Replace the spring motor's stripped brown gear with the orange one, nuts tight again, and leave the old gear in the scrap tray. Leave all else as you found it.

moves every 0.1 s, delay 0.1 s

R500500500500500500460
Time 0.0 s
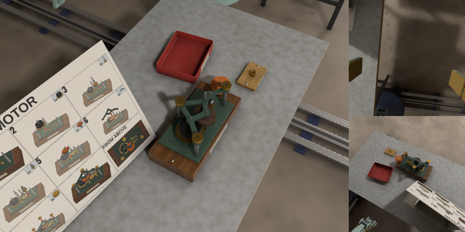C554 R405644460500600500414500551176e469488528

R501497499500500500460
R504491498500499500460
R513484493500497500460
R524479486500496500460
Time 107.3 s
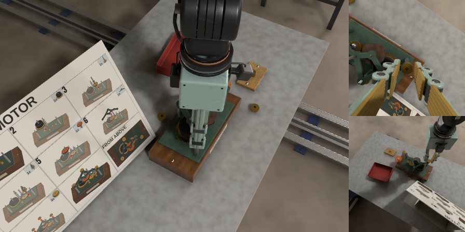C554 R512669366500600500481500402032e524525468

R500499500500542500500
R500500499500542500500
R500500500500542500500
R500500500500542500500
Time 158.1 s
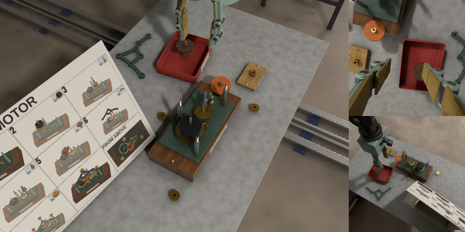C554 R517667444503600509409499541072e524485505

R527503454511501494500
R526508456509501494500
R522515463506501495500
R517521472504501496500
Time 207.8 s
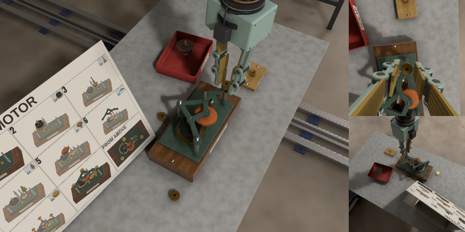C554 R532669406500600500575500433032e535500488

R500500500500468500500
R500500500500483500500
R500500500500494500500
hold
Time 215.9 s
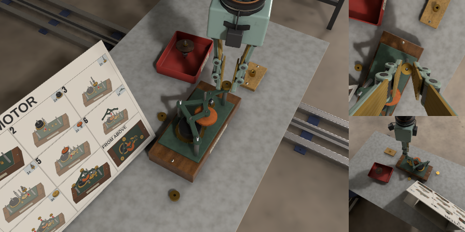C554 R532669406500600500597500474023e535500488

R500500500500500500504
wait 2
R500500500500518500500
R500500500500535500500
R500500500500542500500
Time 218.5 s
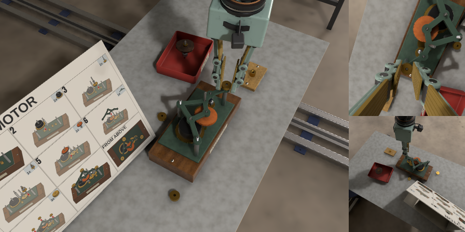C554 R532669406500600500407500536023e535500488

R500500501500542500500
R500500500501542499500
R500500501500542499500
R500500500500542500500
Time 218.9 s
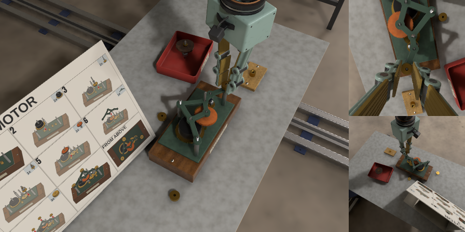C554 R532669406500600500445500584023e535500488

R501500500500542500500
R501500500500542500500
R501500500500536499510
R500500500500520500508
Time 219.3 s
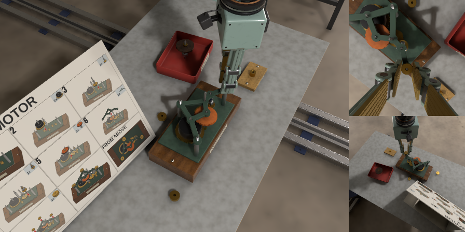C554 R532669406500600500503500600023e535500488

hold
hold
R500500500
hold
R500500500500494500500
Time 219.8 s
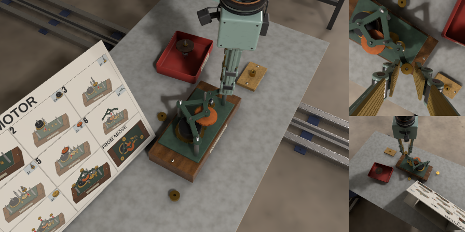C554 R532669406500600500514500599032e535500488

R500500500500478500500
R500500500500464500500
R500500500500458500500
R500500500500458500500
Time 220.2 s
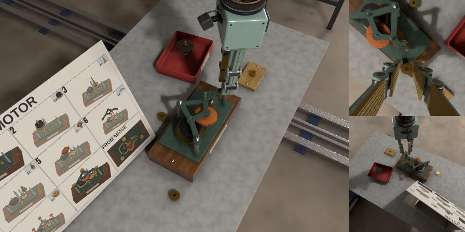C554 R532669406500600500485500599032e535500488

R500500500500458500500
R500499500500458500500
R500500500500458500500
R500500500500458500500
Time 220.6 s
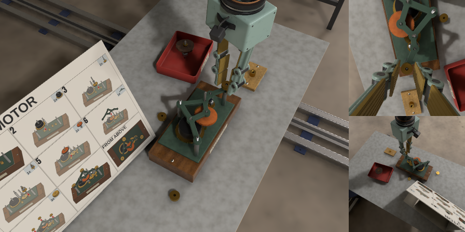C554 R532669406500600500431500572032e535500488

R500500500500459500500
R500500500500459500500
R500500500500458500500
R500500500500458500500
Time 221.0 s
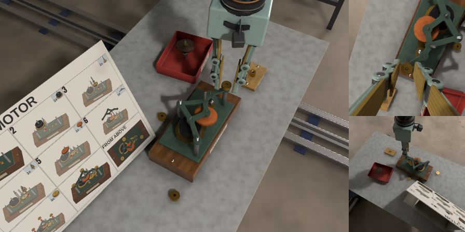C554 R532669406500600500402500520032e535500488

R500500500500458500500
R500500500500458500500
R500500500500458500500
R500500500500458500500
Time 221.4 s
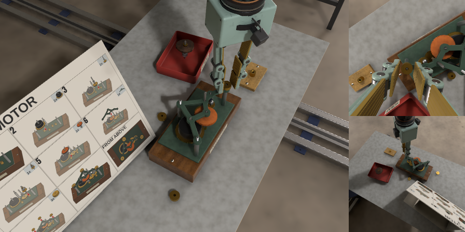C554 R532669406500600500409500459032e535500488

R500500500500458500500
R500500500500458500500
R500500500500458500500
R500500500500459500500
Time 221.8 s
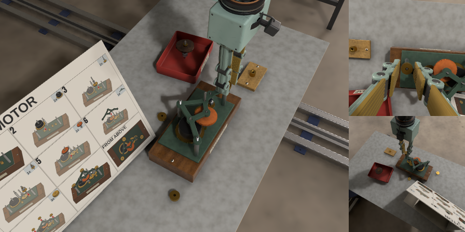C554 R532669406500600500449500414032e535500488

R500500500500459500500
R500500500500458500500
R500500500500458500500
R500500500500458500500
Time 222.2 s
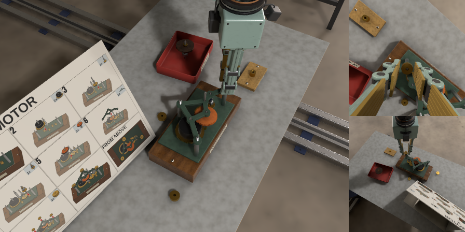C554 R532669406500600500508500400032e535500488

R500500500500458500500
R500500500500458500500
R500500500500459500500
R500499500500459500500
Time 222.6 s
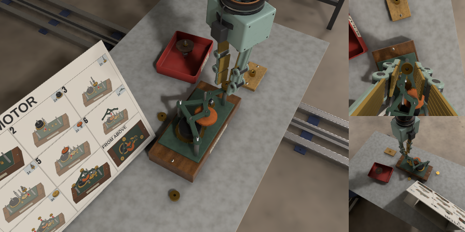C554 R532669406500600500564500423032e535500487

R500499500500458500483
R500501500500467500500
R500501500500483500500
R500500500500495500500
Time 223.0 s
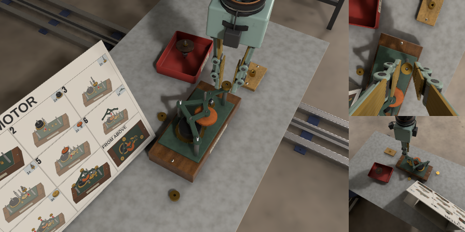C554 R532669406500600500595500469025e535500488

R500500500500499500500
hold
hold
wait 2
R500500500500517500500
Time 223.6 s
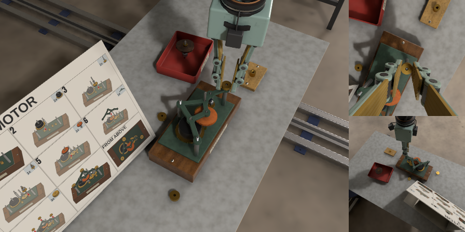C554 R532669406500600500597500474023e535500488

R500500500500534500500
R500500500500542500500
R500500500500542500500
R500500500500542500500
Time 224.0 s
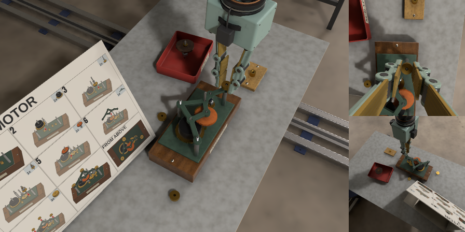C554 R532669406500600500574500433023e535500488

R500500500500541500500
R500500500500541500500
R500500500500542500500
R500500500500542500500
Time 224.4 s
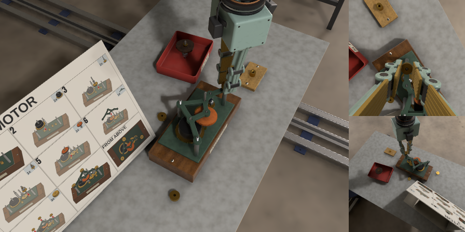C554 R532669406500600500523500403023e535500488

R500500500500541500500
R500500500500541500500
R500500500500542500500
R500500500500542500500
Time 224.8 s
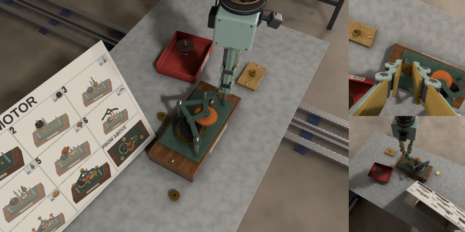C554 R532669406500600500463500407023e535500488

R500500500500542500500
R500500500500542500500
R500500500500542500500
R500500500500541500500
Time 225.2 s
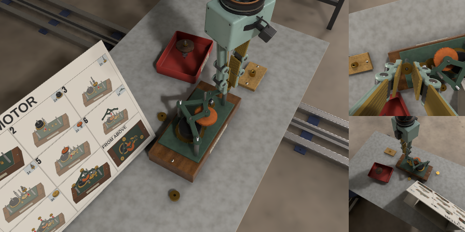C554 R532669406500600500416500445023e535500488

R500500500500541500500
R500500500500542500500
R500500500500542500500
R500500500500542500500
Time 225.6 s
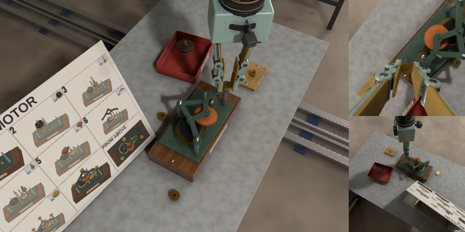C554 R532669406500600500400500503023e535500488

R500500500500542500500
R500500500500541500500
R500500500501541500500
R500500500501542500500
